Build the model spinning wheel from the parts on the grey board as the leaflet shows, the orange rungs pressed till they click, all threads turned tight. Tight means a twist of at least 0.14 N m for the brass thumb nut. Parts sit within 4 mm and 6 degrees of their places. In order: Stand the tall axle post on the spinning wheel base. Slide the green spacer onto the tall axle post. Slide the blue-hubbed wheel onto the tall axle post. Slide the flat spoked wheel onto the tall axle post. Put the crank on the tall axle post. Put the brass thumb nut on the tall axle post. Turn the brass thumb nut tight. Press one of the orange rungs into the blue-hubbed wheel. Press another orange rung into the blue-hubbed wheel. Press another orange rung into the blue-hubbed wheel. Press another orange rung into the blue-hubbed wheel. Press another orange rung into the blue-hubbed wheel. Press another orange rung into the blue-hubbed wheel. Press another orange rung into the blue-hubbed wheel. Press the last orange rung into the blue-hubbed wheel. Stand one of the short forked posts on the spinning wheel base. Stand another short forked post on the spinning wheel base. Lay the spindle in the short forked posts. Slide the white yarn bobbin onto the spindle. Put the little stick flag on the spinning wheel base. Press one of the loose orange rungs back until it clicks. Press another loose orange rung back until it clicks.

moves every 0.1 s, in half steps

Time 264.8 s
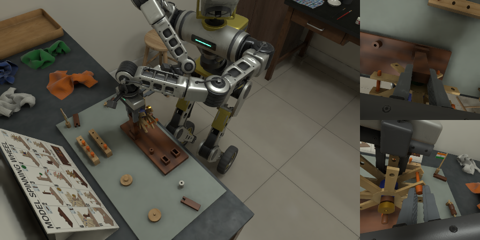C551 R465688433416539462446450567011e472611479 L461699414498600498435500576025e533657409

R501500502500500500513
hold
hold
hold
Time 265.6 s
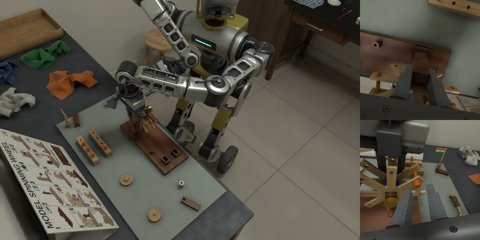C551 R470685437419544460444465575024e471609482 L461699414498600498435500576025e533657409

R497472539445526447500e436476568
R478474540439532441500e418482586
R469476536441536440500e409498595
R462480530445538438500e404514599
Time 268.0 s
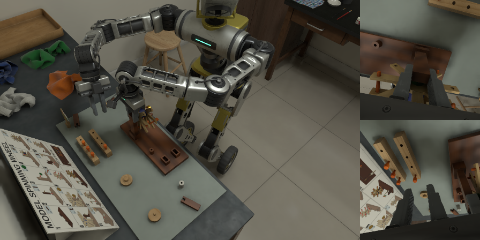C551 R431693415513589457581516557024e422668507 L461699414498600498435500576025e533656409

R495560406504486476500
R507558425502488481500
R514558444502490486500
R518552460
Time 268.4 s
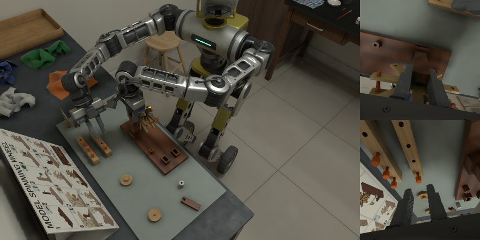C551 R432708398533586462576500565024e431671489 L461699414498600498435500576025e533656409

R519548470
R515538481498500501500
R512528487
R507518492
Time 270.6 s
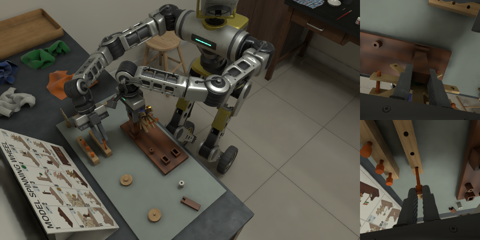C551 R435707394532587462575501566010e435671484 L461699414498600498435500576025e533656409

R496456536493480508500
R491470572487466515500
R495488601485458519500
R506506615483452520500
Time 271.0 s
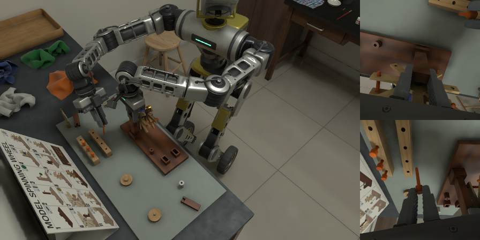C551 R434702410532587462555516582010e426671498 L461699414498600498435500576025e533656409

R525518617483450520500
R543524613481448521500
R562528601480448523500
R575530588480448528500
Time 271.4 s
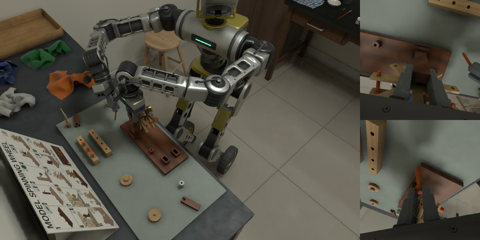C551 R444707433531587461518535592010e420676522 L461699414498600498435500576025e533656409

R589530565479454539500
R595528546477464552500
R598526527477472561500
R599520511479476564500
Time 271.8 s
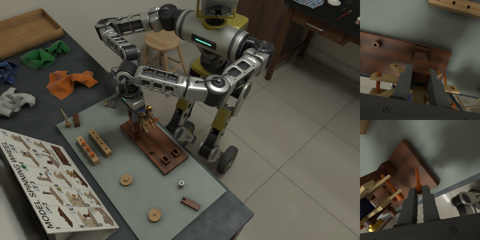C551 R464713442506587452477548585010e420678529 L461699414498600498435500576025e533656409

R597512492482480567500
R593504480483486569500e542512329
R584498471487490567500e566482310
R574494465492494564500e589446312
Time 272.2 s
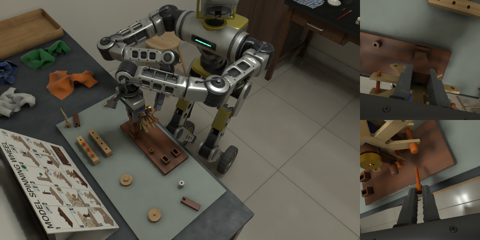C551 R481714439475578443450540577010e428679496 L461699414498600498435500576025e533657409

R563492457497496566500e615424328
R556490452500498567500e639414354
R535488449502500562500e630404397
R504488451503500550500e597412443
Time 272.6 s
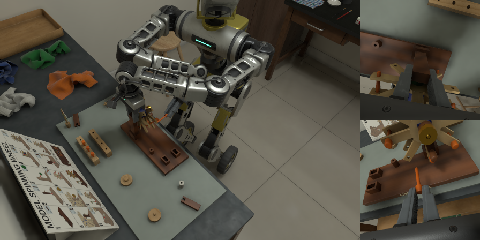C551 R492711427439553441435509576010e455661465 L461699414498600498435500576025e533657409

R489492465504500530500e557442476
R495498485504500512500
R501500497501500502500
hold
hold
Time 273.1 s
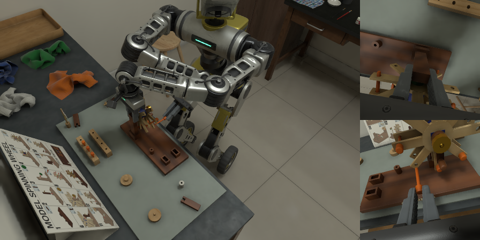C551 R491711424434548442435502576010e462654462 L461699414498600498435500576025e533657409

R496500497
R489500492498500501500e499486503
R486500489e497478504
R488498490e504476503
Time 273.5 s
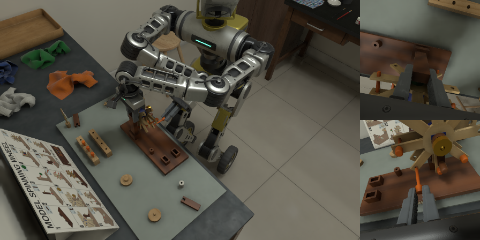C551 R489711423434548442435503576010e462652463 L461699414498600498435500576025e533657409

R485498487e500474504
R477500480e499468507
R473500478e496472509
R479500481e495482507
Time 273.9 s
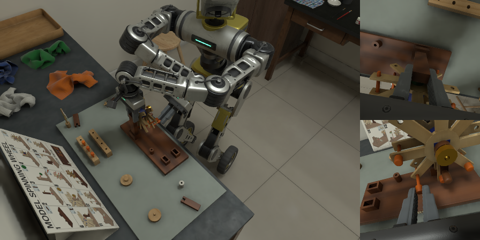C551 R485710419434548442435503576010e462646464 L461699414498600498435500576025e533657409

R482500487e487496506
R483502488e489498505
R481504489499500498500
R479500484 L503504505
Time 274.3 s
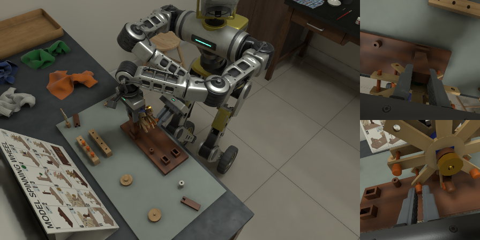C551 R481711416434548442435503576010e459645465 L461699414498600498435500576025e533657409

R479498481 L505504506
R481498485 L506504508
R486498489 L505504506
R496498500 L502504504
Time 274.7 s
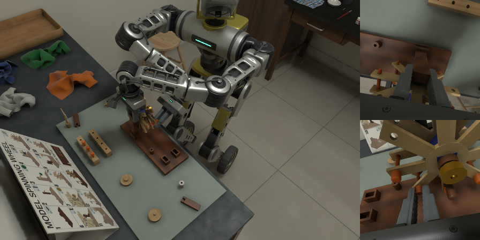C551 R479711415435549442434503575010e458644466 L461699414497600498435500576025e533657409

R503498505
R506500508 L502504504
R508500507
R504500504
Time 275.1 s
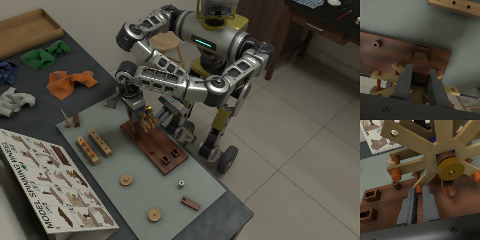C551 R480711415434548442435503576010e459645466 L461699414498600498434500576025e533657409

hold
hold
R504502503500500500514
hold
hold
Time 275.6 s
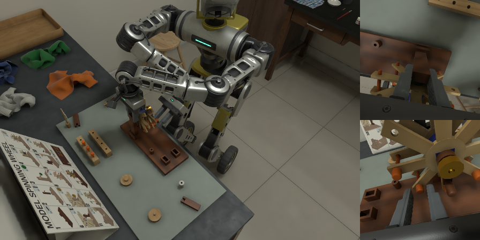C551 R481711416434548441435503576024e459645465 L461699414498600498434500576025e533657409

R500500500
R504496503502500499500
R518482518504494496500
R529466535507484492500
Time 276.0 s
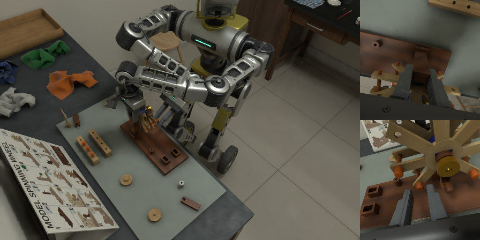C551 R483708418438550440432503574024e459644466 L461699414498600498434500576025e533657409

R524448548513472485500
R510436555517462480500
R488434557518456478500
R472436552517454476500e387456659
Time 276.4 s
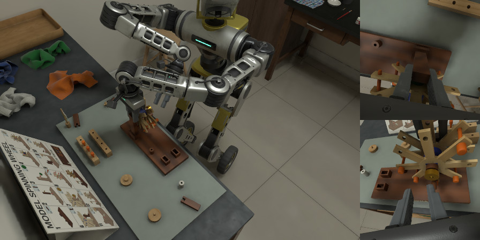C551 R484695430464565433415507552024e443633482 L461699414498600498435500576025e533657409

R457442544515454477500e398474685
R447450538513454480500e417504691
R441458530509456482500
R434466520507458483500
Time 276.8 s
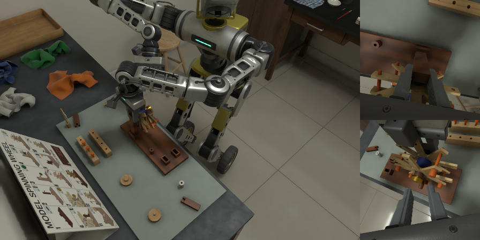C551 R472685438497574433404517523024e425633521 L461699414498600498434500576025e533657409

R427472510506460486500
R418478501504460489500
R412486495502460490500
R403496481500462496500
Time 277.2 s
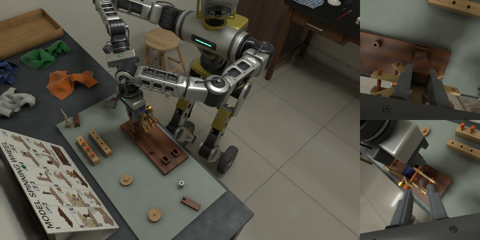C551 R454681437522575437403526496024e421644540 L461699414498600498434500576025e533657409

R397506469496466502500
R398520453495472507500
R403530441493478513500
R414536427493482517500
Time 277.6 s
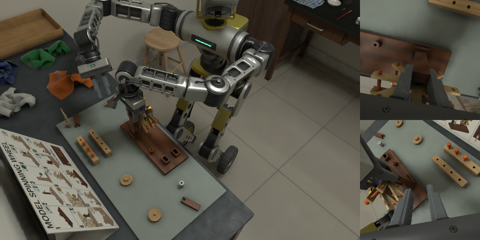C551 R432685426530574439405520476024e419650533 L461699414498600498434500576025e533657409

R426544419493484517500
R441552409492484515500
R454556404494484514500
R473558402494484514500
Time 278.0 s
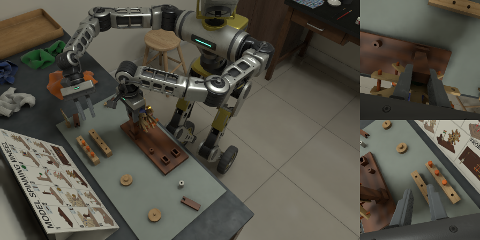C551 R421695410530574440407510466024e420655513 L461699414498600498434500576025e533657409

R489560403494486514500
R504558418496488513500
R514552435496492511500
R517548449496496506500
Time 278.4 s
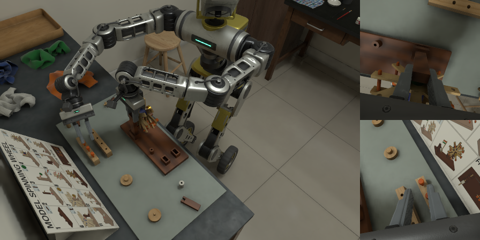C551 R421708391530574440410501457024e427663494 L461699414498600498435500576025e533657409

R518544460
R514534470
R511524477
R506516486
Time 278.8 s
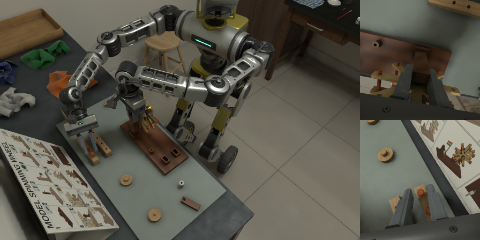C551 R424715385530574439410500457024e432667486 L461699414498600498435500576025e533657409

R504510491
hold
hold
R500500500
hold
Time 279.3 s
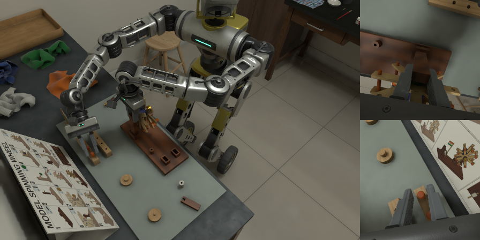C551 R424716384529574439410500457024e433668485 L461699414498600498435500576025e533657409

R500500500500500500476
hold
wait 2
R500498500
R500482500
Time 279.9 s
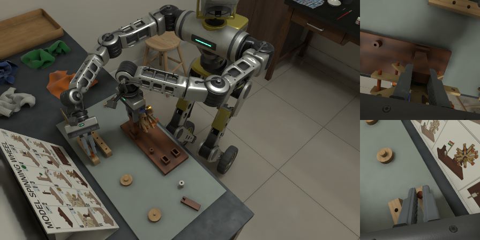C551 R425716384529574439410500457010e433668485 L461699414498600498435500576025e533657409

R500460500
R500448500498500501500
R498448501496500502500
R496452509482504504500e468478547
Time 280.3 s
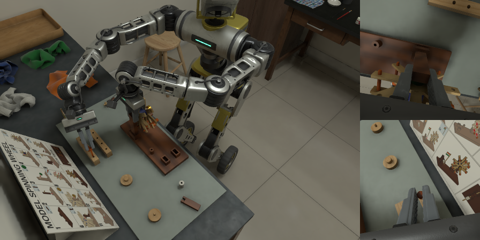C551 R424706384529573438410499457010e432663487 L461699414498600498435500576025e533657409

R495454521465508506500e448488589
R495458534453510510500e446502612
R496462547447512511500e454510619
R500466549450512512500e469508607
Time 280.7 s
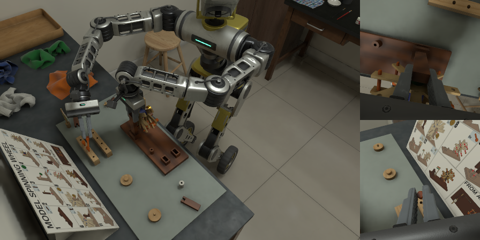C551 R423698390520556420408483465010e421662508 L461699414498600498435500576025e533657409

R504474540462510508500e482502576
R507484528474508506500e491498549
R504488525479506506500e494492537
R505488524479504506500e497470526 Le501498502
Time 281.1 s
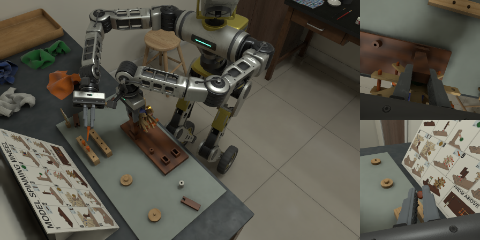C551 R423693399510532406407469480010e419662521 L461699414498600498435500576025e533656409

R508486530474506506500e502442517
R507484546464512509500e502454530
R510478564453518514500e498504546
R513482576449524519500e496542551
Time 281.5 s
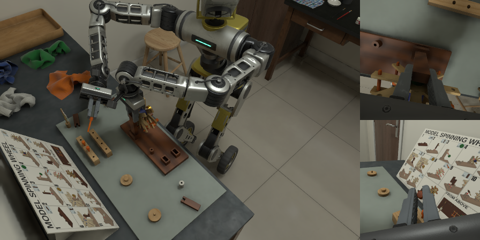C551 R425690406502512401408460493010e418655528 L461699414498600498435500576025e533656409

R522482580447526520500
R533484584447526520500
R543488586448526522500e503564514
R556496586455526522500
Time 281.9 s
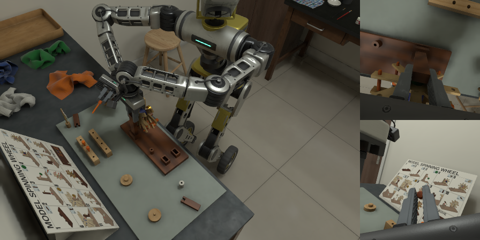C551 R431687424484474405417451527010e418667535 L461699414498600498435500576025e533656409

R570502586464524522500
R585510576480520523500
R596520566496514522500
R605526553503512523500
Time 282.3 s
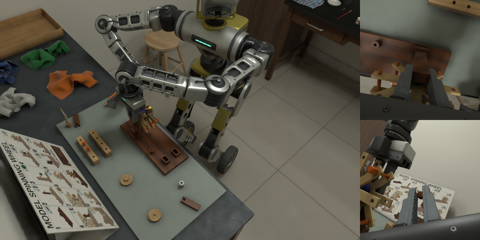C551 R446688442476452415432446550010e420677534 L461699414498600498435500576025e533656409

R611530538504510522500e518570464
R607532522504510522500
R597532507504510521500e536586455
R561524487504510518500e529562465
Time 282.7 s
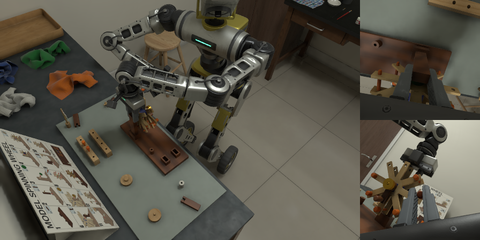C551 R469695449476452416446434553010e425694526 L461699414498600498435500576025e533656409

R521516471505508515500
R501508475
hold
hold
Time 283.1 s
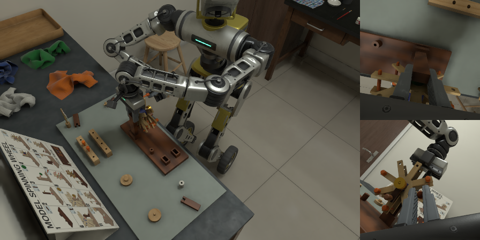C551 R474697445476452416455429553010e427697522 L461699414498600498435500576025e533656409

hold
R495502494497498504500
R489502487496496506500
R487500488
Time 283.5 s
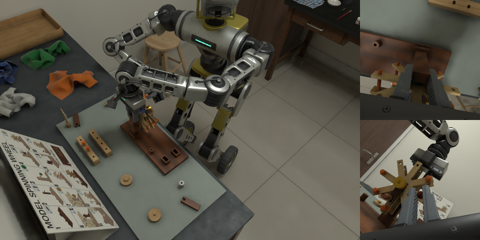C551 R472698444479450416456428554010e427696522 L461699414498600498435500576025e533656409

R487498488499498503500
R480498483
R472500476
R469502473
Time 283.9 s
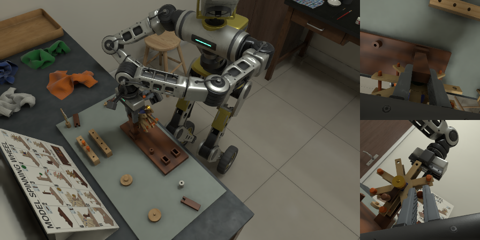C551 R469697441481448417456428554011e426694523 L461699413498600498433500574025e533656409

R470500472
R471502474
R471502474
R468502471 L505504511
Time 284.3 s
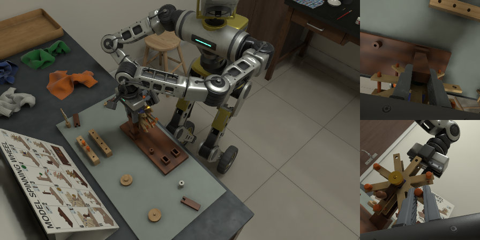C551 R466698438481448417456429554012e425693522 L461699413498600498433500574025e533656409

R467502470 L508504512
R468502471 L509504513
R480498479e497490490 L508504512
R490500489e498494492 L505504511
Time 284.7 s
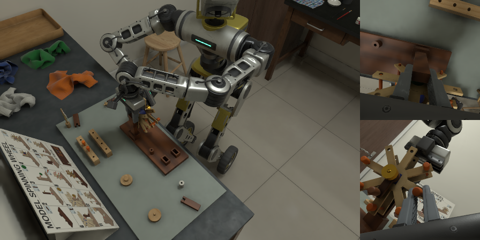C551 R462698435481448417456429554011e424692522 L461699413497600498433500575025e533656409

R505500502e502500495 L503504510
R513500507 L502504508
R513500507
hold
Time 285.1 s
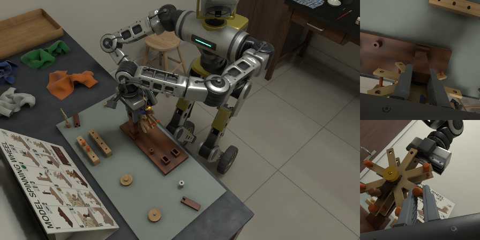C551 R463698436480449416456428554011e425692521 L461699414498600497434501576025e533656409

hold
R501500502
hold
hold
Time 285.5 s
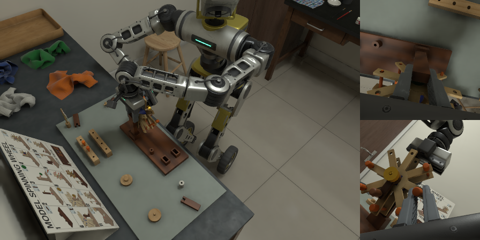C551 R464698436480450416456428554011e425692522 L461699414498600497434501576025e533656409

hold
R500500500
hold
hold
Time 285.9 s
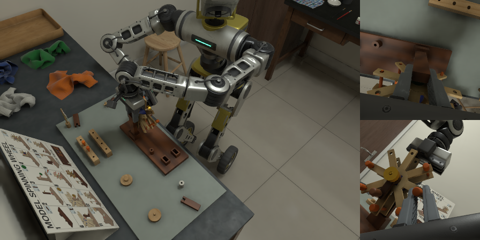C551 R464698436480450416456428554011e425692522 L461699414498600497434501576025e533656409

hold
hold
R500500500500500500510
hold
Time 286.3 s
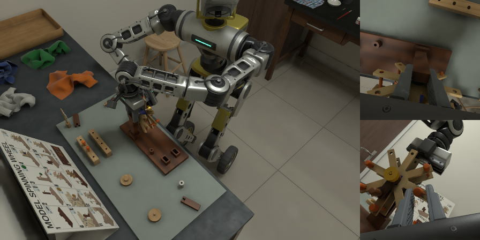C551 R464698436480450416456428554021e425692522 L461699414498600497434501575025e533656409

hold
hold
R504500504496500502500
R513502512492500506500
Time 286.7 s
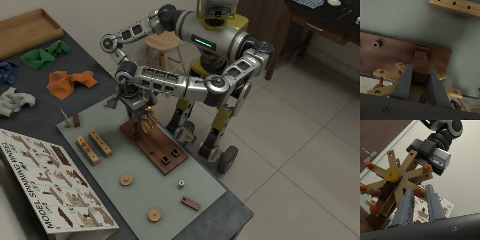C551 R464698437480448417457429555021e425692521 L461699414498600497434501575025e533656409

R518504518490500512500
R519504520490500512500
R518502518490500512500
R515502513491498509500
